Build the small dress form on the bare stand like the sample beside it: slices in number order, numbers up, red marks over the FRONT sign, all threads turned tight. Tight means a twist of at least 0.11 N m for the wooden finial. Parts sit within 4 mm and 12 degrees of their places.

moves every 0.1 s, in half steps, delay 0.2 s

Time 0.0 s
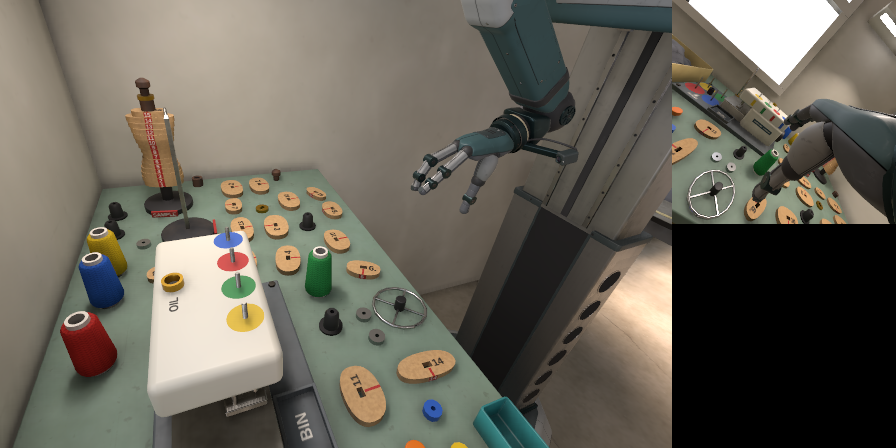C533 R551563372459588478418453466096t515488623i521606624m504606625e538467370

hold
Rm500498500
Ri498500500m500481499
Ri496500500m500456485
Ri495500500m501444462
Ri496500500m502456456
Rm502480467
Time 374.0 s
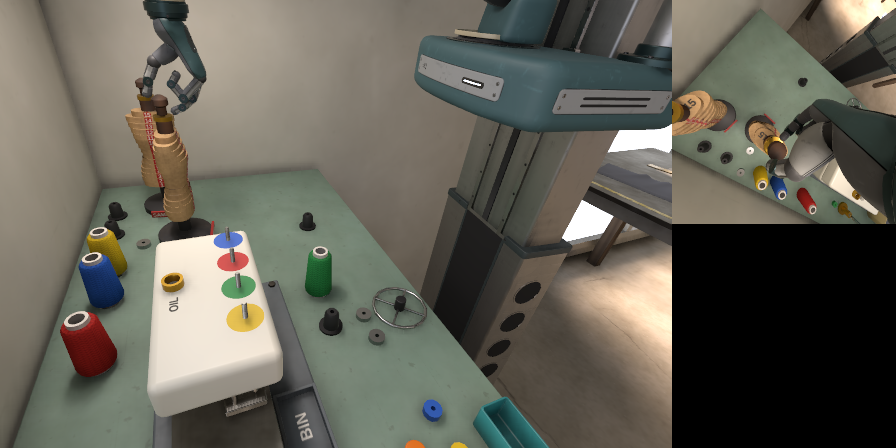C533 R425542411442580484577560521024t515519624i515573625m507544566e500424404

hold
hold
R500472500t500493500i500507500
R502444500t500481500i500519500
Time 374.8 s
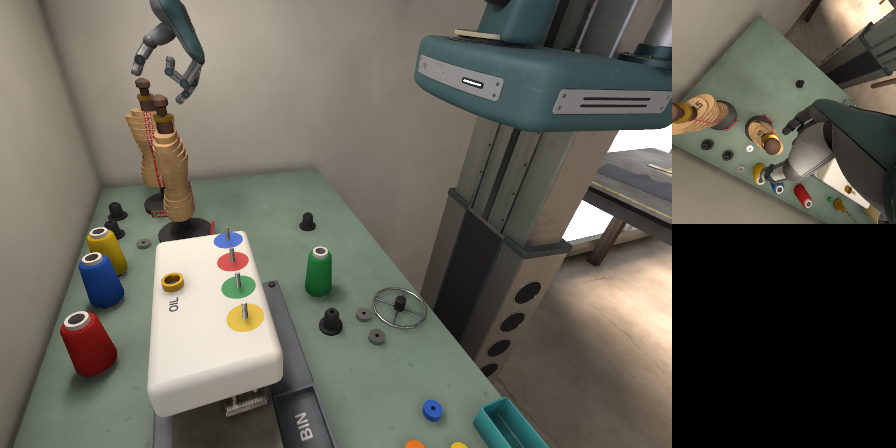C533 R426533411442580484577560521047t515505625i515590626m507544574e505419404

R569464496
R563476495
R536488497
R512496499
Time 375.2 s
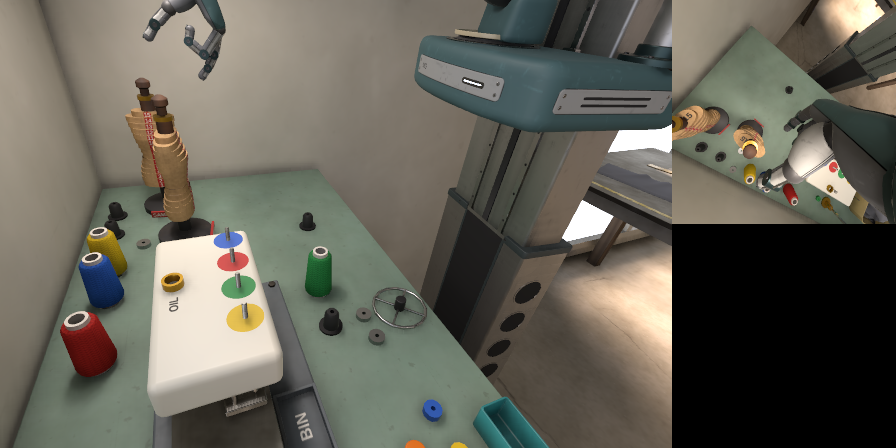C533 R438521410441579484577561521055t516499625i515594626m507544574e518409403

hold
hold
hold
hold
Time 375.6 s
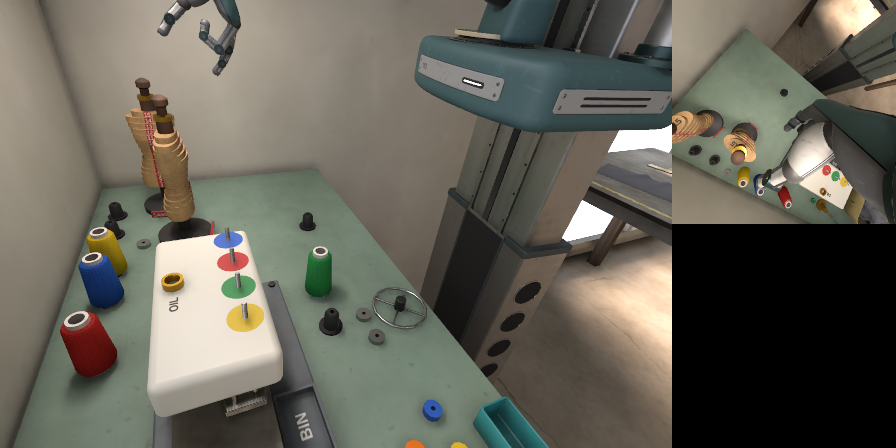C533 R442520409442580484577560521055t515499625i515594626m507544574e522407402

hold
hold
hold
hold
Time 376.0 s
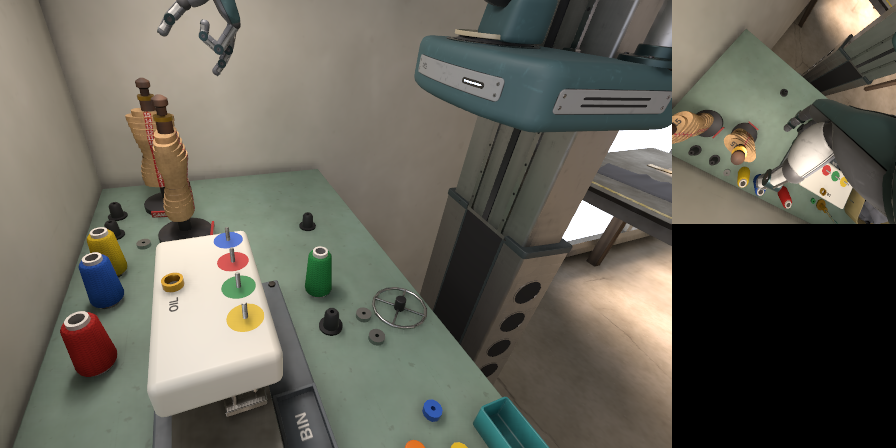C533 R442520409442580484577560521055t515499625i515594626m507544574e522407402

hold
hold
hold
hold
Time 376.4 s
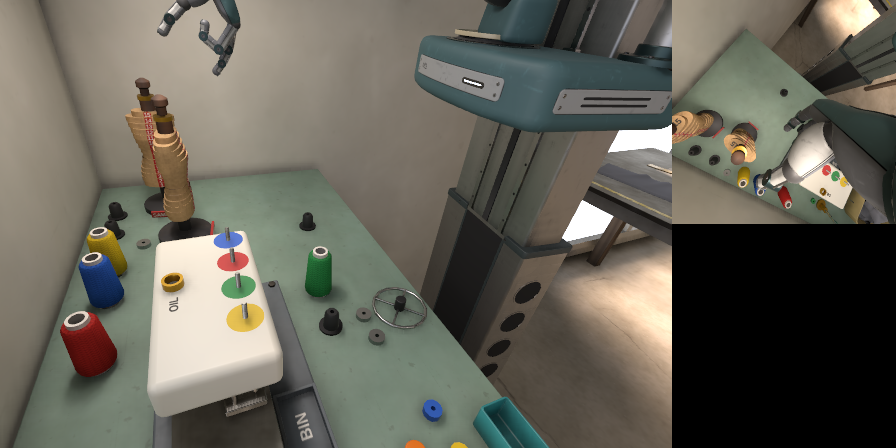C533 R442520409442580484577560521055t515499625i515594626m507544574e522407402

hold
hold
hold
hold
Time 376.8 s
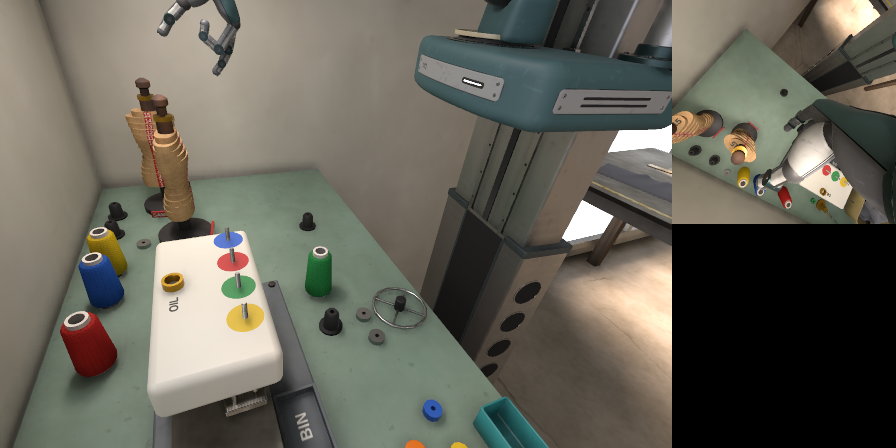C533 R442520409442580484577560521055t515499625i515594626m507544574e522407402

done
